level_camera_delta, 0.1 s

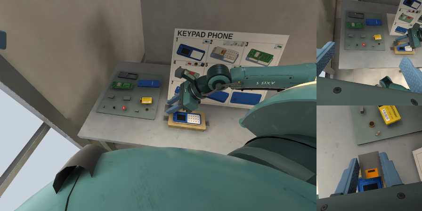R 47 416 319, -60 79 10, 16 -1 99, 36. L -240 68 167, 27 68 68, 94 -3 -35, 110. Base. Head -25 52. Camera 487, 0 79 62, 100 0 0

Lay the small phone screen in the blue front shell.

R536508486500499499496 L500500500500500500500 B500500500
